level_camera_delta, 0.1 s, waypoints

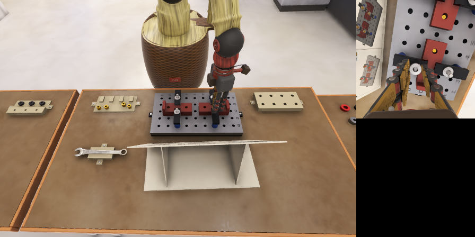R 131 588 490, 0 100 0, -24 0 97, 24. Base. Camera 709, -3 81 59, 100 4 0

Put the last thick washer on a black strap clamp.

R500506501500500500496 B500499499
